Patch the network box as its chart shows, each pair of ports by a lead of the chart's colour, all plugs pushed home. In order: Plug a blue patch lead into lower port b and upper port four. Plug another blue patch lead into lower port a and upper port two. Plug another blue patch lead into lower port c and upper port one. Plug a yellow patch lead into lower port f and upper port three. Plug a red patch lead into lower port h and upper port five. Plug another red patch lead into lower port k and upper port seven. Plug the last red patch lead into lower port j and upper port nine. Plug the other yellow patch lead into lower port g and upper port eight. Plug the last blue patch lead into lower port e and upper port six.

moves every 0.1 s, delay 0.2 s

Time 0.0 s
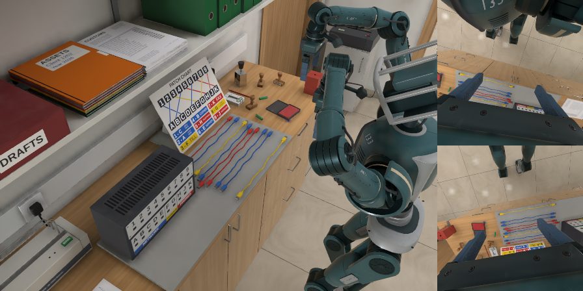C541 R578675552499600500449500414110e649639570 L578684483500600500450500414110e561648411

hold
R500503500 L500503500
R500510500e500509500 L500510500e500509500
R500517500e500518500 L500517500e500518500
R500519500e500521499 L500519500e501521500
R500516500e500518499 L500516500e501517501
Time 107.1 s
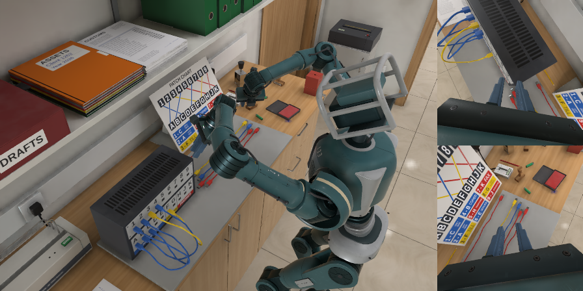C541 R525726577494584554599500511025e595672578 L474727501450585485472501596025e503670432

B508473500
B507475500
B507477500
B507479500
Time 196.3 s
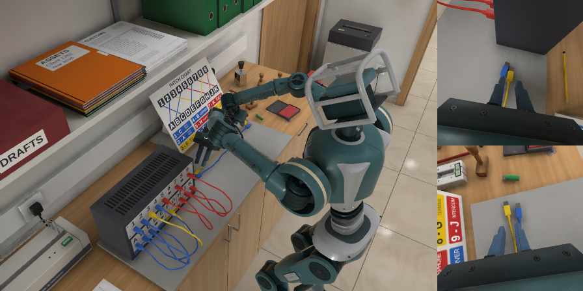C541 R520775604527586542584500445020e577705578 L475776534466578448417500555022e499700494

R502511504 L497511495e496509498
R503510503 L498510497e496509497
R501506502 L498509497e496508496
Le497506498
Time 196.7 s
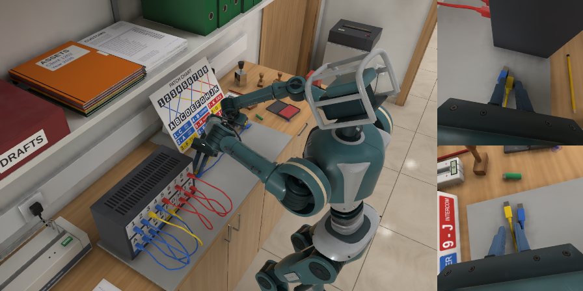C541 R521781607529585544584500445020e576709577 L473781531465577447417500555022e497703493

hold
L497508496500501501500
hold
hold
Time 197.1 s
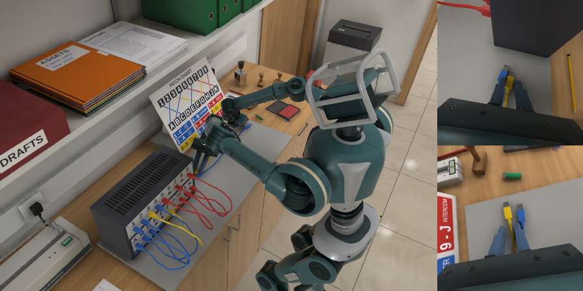C541 R521782607528585544584500445020e576710577 L473781531465577447417500555022e496705493

R499501500500500499505 L497508496500500500503
hold
hold
hold
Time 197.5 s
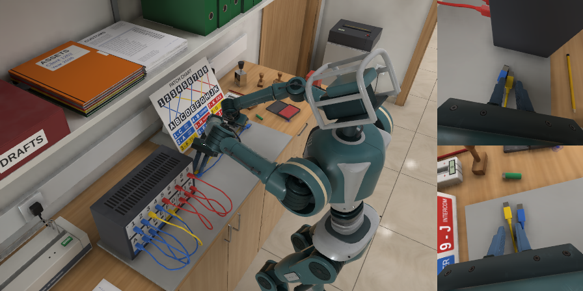C541 R521782607529585544584500445024e576710577 L473781531464577447417500556024e496705493

R499500500 L498507495
R498493499 L498500496
R497484498499500501500 L499491497500500499500
R494477492497500503500 L505482505503500498500
R492475486494500504500 L510476514506500497500
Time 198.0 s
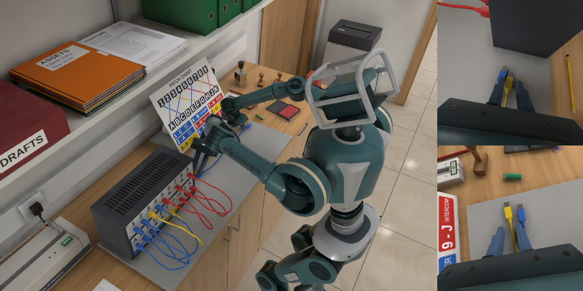C541 R521780607529585544584500446025e576709577 L472780530465577447417500555025e496704492

R492481486494500503500 L509480515506500497500
R493489491496500502500 L506488510504500497500
R496494495 L503494505
L501498501
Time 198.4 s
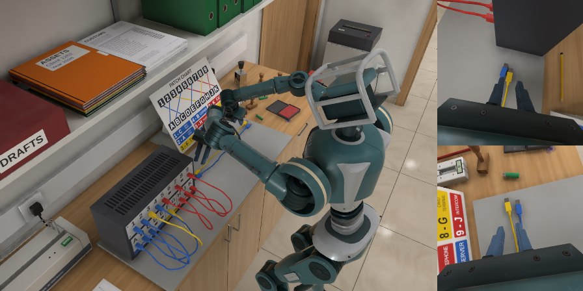C541 R518771601524589538584500446025e577704578 L476771535468582453417500556025e496699491

hold
L500500500501500500500
hold
hold
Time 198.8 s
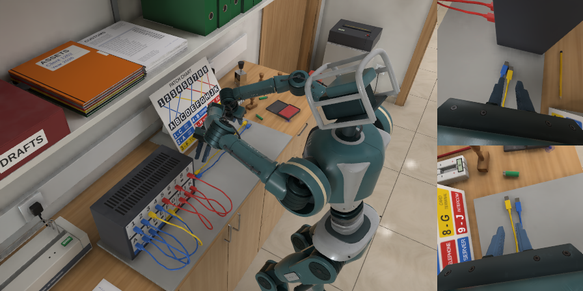C541 R517769601524590537584500446025e577703578 L476770536469583453417500556025e496698491

R503504504502500499500 L500504501498500501500
R507508508503500498500 L501508501496500502500
R508508509503500498500 L501509501495501503500
R507506508503500498500 L500507500496500503500
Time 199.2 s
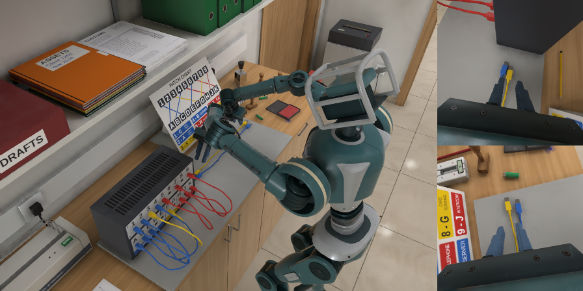C541 R518771602525589539584500446025e577703578 L476771536468582452417500555025e496698491

R504505504502500499500 L501506500498500501500
R501503501 L500504500
R500502500 L500502500
L500501500
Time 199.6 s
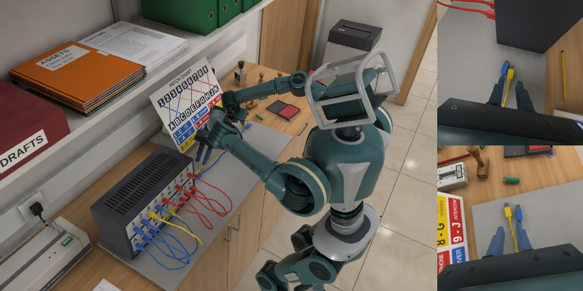C541 R520773604527587541584500446025e578704579 L477775536466579449417500556025e499702495

hold
hold
R502506505502500499494 L494506492499500501497
R504513509503500498500 L489512484498500502497
R503515508502500498500 L490514486
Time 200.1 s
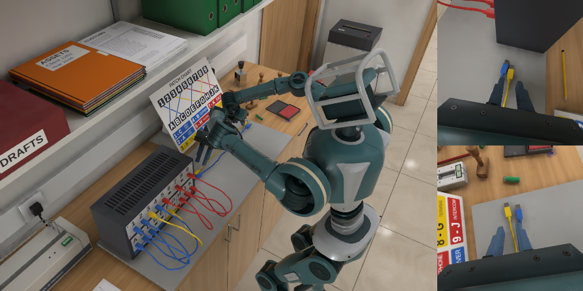C541 R520774604527587541584500446025e578705579 L477775536466579449417500556025e499702495

R502512506 L494512491499499501500
R503510504501500500500 L497511495
R503510503 L498510497
R500507502
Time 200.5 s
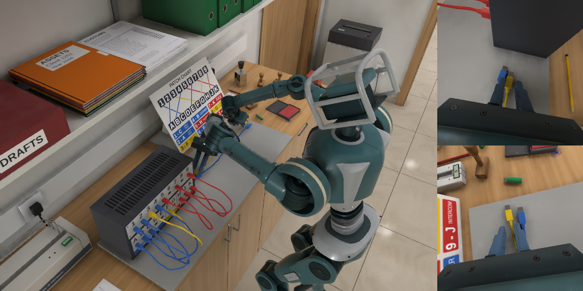C541 R522779608529585544584500446019e577708578 L473780531464577447417500555022e496704492

hold
hold
L497508496
R499501500500500500506 L497508496500501500503
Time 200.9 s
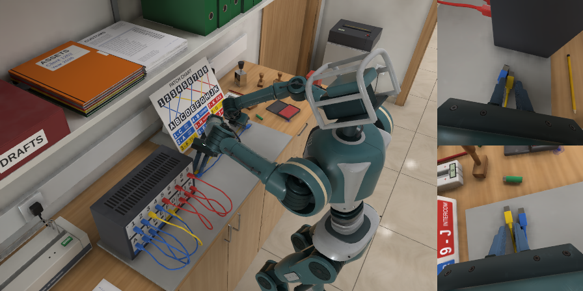C541 R523782609529585545584500445018e577710578 L473781531465577447416500555022e496705493

hold
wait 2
R499500500 L498507496
R499493499 L498500496
R498484498499500500500 L499491498
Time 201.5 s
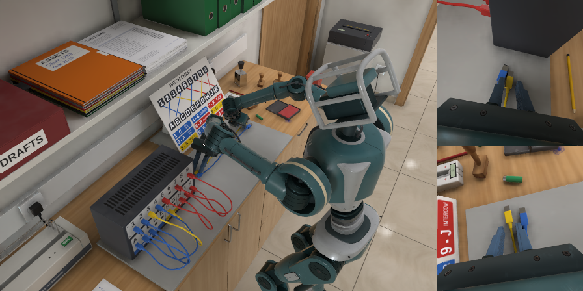C541 R523782609529585545584501445024e577710578 L473781531464577447417500555024e496705493

R494477491497500502500e500483499 L504481505503500499500
R491476485495500503500 L510476514505500497500
R491480486495500503500 L510480514505500497500
R493488490496500502500 L506487510503500498500
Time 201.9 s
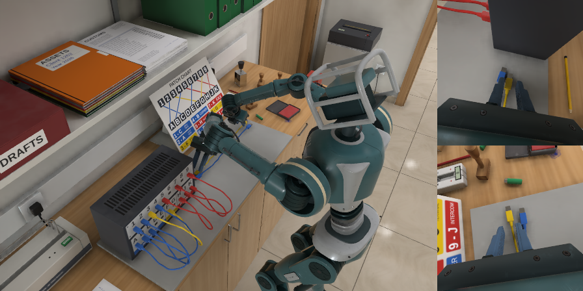C541 R521776607528586543584500446024e577706579 L473777531465578448417500555025e496702491

R496495496 L503494506502500499500
R499498499
hold
R500500500
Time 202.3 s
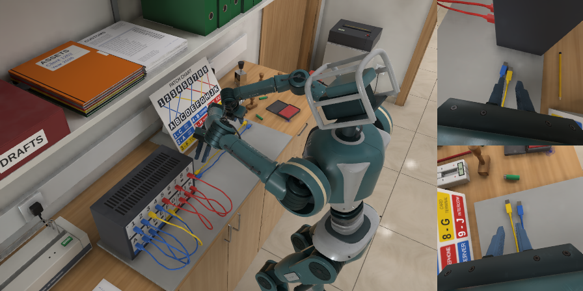C541 R518770603525589538584500446024e577702578 L476770536468582452417499555025e497698492

R500501501
R504504506502500499500 L500504500497500501500
R509507511505500497500 L501507500495500502500
R510508512505500497500 L502508501495501503500
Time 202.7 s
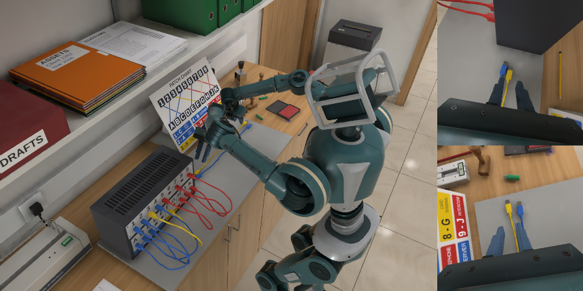C541 R518770603525589539584500446024e577702578 L476771536468582452417499555025e497698492

R508507510504500498500 L501506501496501503500
R505505505 L501505500
R502504502501500499500 L500504500499500500500
hold
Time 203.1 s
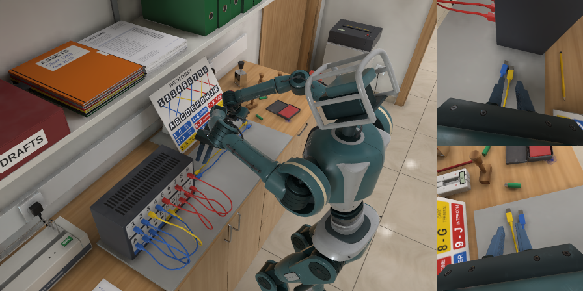C541 R522773608528585544584501446024e578703579 L477774536464577447417500556025e499702496

hold
hold
R503505505500500500497 L496505494500499500497
R506510511 L492510489500499501497
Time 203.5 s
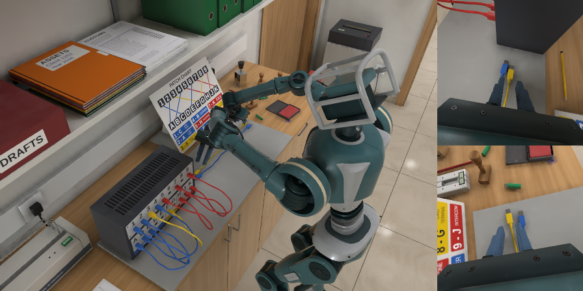C541 R523774608529585545584500446024e578704579 L477775536464577446417501556025e500703496

R508512512 L491512488
R507512510 L492511489501500500500
R504511507 L495510493
R503509505 L497509495
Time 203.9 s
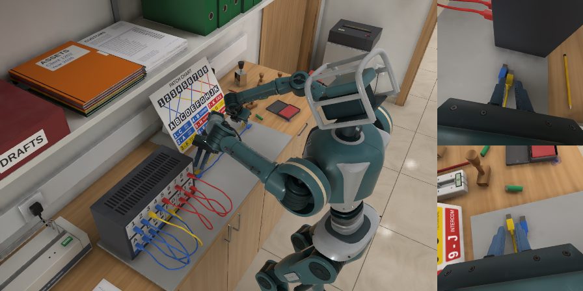C541 R525778612529585545584500445021e579706581 L474779532464576446417500555022e497704494

R502508503 L498508497
R501507502 L497509496
R500505501499500500500 L497508496
hold
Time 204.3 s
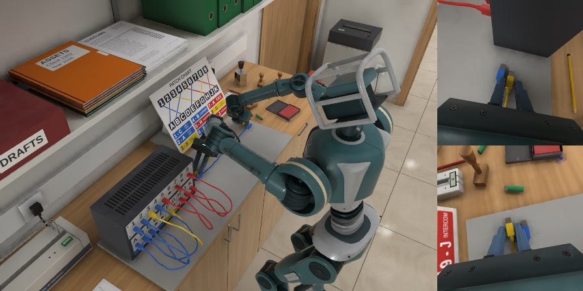C541 R527782614529585545584500445021e580708581 L473781531464577447417500555022e496705492

hold
R500503500500500500479 L498507498500500500478
hold
hold
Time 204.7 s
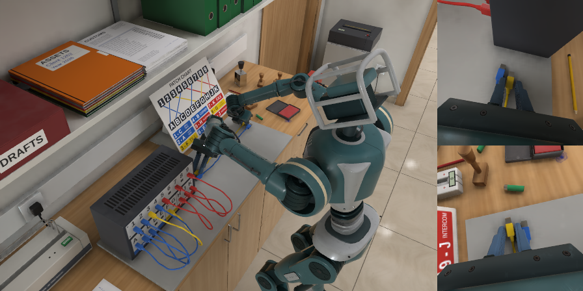C541 R526782614528585544584501445021e580708582 L473782530464577447417500555022e496705493

hold
hold
hold
R499491500 L497495498500501500500
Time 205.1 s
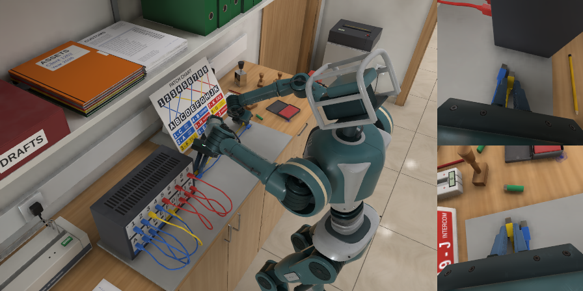C541 R527782614528585544584501445014e580708582 L473782530465577446416500555014e496706493

R499477499500499499500 L497482499500503500500
R502460496501495499500 L498462502500508501500
R507449493501491499500 L501449505499514501500e502462490
R509446492501488499500 L501445507499521501500e504457488
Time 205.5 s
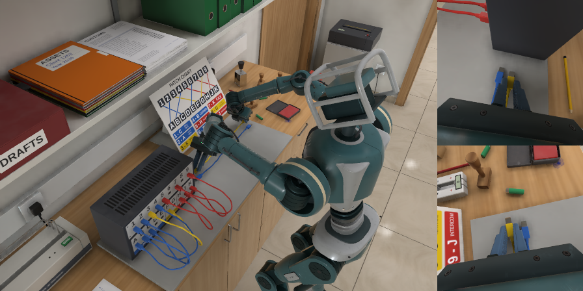C541 R526775614528585545585500447014e581705582 L472776530463576447419500558014e495703491

R510447490502485499500 L501447508498526502500
R510453487503482499500 L502453509498528502500
R509460485502482499500 L504460511499530502500
R508467484502482499500 L505466513499531502500
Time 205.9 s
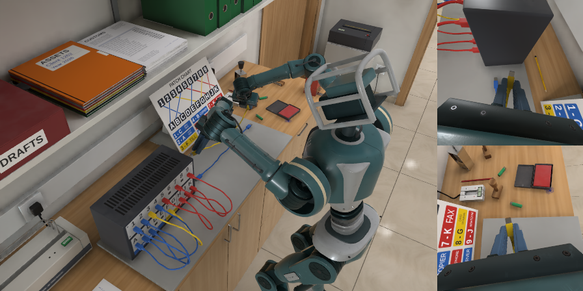C541 R531752610519583553594501466014e591688585 L473753533445574462443500582014e497685485

R507471483503482499500e522476499 L505471514499531503500
R505476482503482499500 L507476515500530503500
R503480482503482499500 L509480515500530503500
R502483482503481500500 L510484515500531503500
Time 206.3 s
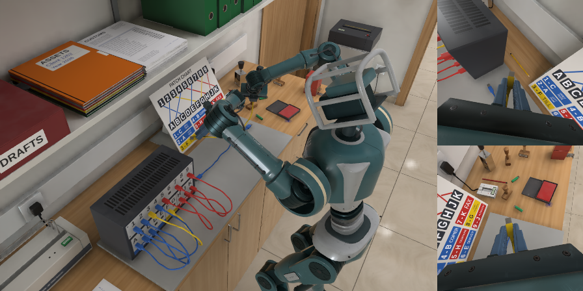C541 R534737602503580560600500494014e602676586 L475738539430571491487500599014e497673476

R501486482502481500500 L511487515501531502500
R499490481502482500500 L513490515502530502500e494495476
R498493481503482501500 L513493516502530503500e494498477
R498495481503482501500 L514495516501529503500e491503478
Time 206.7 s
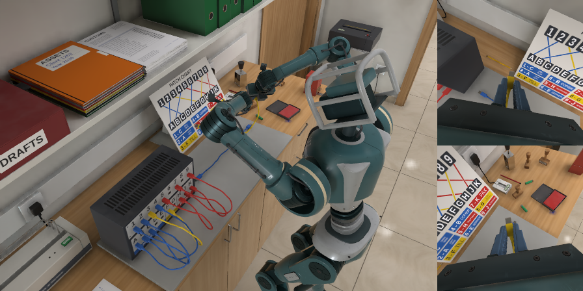C541 R535730594486578562597499523014e610671586 L480731546431568525534500594014e496668466

R498496483502484501500 L513495514501526502500e491505479
R498497487501488501500 L510496511502520501500e492505483
R498498492501492501500 L507497507502514501500e495504489
R499499496500496500500 L503499503500507500500
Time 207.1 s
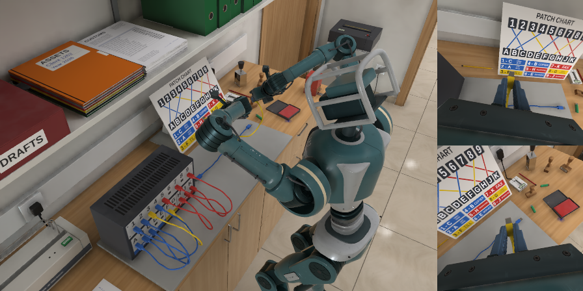C541 R534728586469575559588499547014e616670587 L486729552445565552569500572014e492669456

L500500501
R500500500500500500500 L500500501500500500500
L500501500
hold
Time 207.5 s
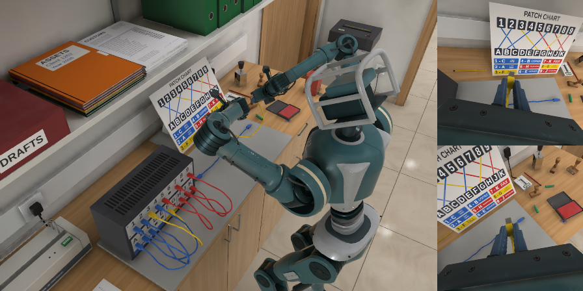C541 R534728584466574557586499552014e617669587 L487729553450565558576500565014e491670453

hold
hold
B498502502
B493506509
B486513518
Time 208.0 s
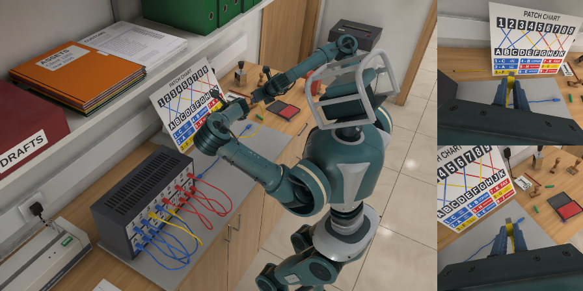C541 R534728584466574558586499552014e617669587 L487729553450564558576500565014e491670453

B478519527
B472524535
B468527541
R500499500 B465530544
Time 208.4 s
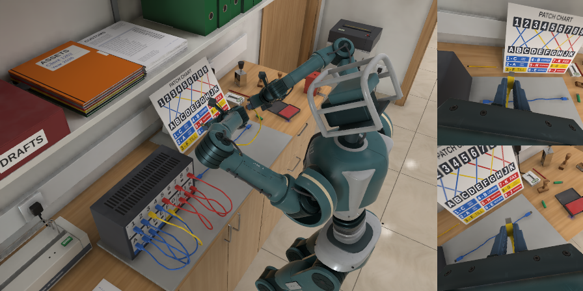C541 R528728570462574555582499557014e612669580 L483729536446565554571500570014e493670440

B463532547
B463531547
B464530545
B468527540
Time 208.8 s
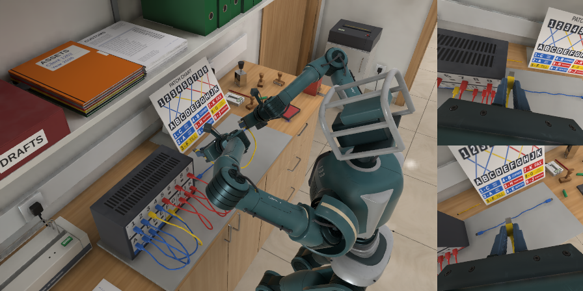C541 R518727538455574550573499568014e600669560 L479729498439564547561500579014e501670406

B472524535
L500500501 B478519529
B485514520
B493507510
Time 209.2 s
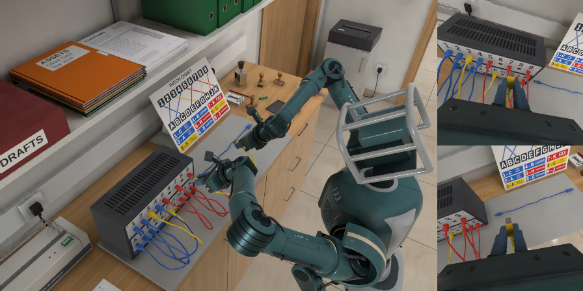C541 R514727509449574544565499576014e592669540 L480729465434564539551500586014e513670374

hold
hold
hold
hold
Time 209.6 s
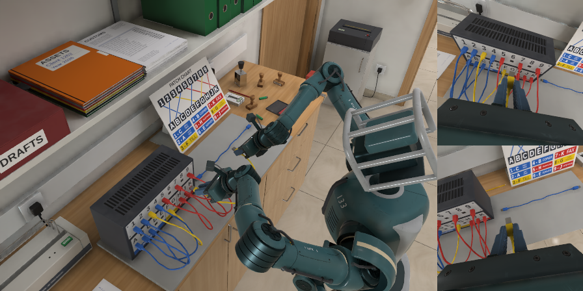C541 R513728503448574542563499578014e590669534 L480729458433564537549500587014e518670365

hold
hold
hold
hold
hold
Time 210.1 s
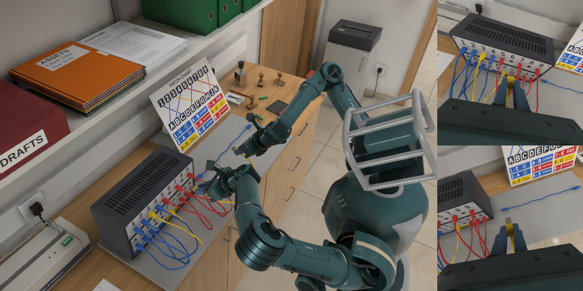C541 R513728503448574542563499578014e590669534 L480729458433564537548500587014e518670365

hold
hold
hold
R500500501 L500500501
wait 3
R499502499500499500500 L496513503499501498500
R498504498500498500500 L491529506498502496500
R496508497500497500500 L486545510497503495500e486520516
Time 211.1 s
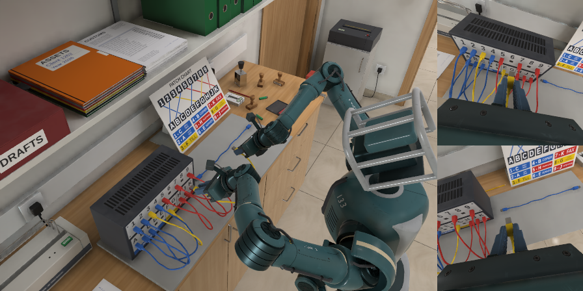C541 R513728503448574542563499578014e590670534 L480729458433564537548500587014e518670366

R495510496499496500500 L483554512496504494500e485524521
R495510496499495500500 L483557513495504493500e485528523
R495509497500496500500 L483554512496504494500e487529522
R498509499500498500500 L485542513498503496500e489528519
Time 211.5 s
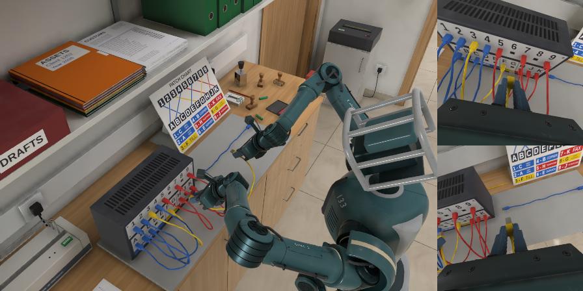C541 R511731502446574540559500581014e589671535 L474746462440571537552500585014e512678372

R501509501 L486530513499502498500e490530514
R502507502500499500500 L488518512e494522511
R501504502 L490509509500500500500e497513509
L493503506e499505506
